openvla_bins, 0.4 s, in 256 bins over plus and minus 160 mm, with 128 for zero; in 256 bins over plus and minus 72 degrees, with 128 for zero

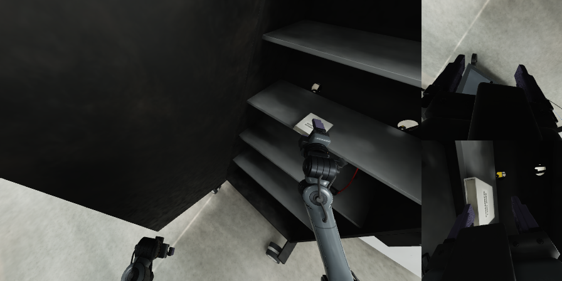R 407 -42 570, 38 -61 70, 6 -74 -67, 70. L -239 538 695, 0 61 79, 99 11 -9, 94. Base. Head 8 52. Camera 1726, 0 -62 -79

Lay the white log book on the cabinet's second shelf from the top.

160 105 146 128 128 128 190 128 128 128 128 128 128 255 128 128 128 128 128
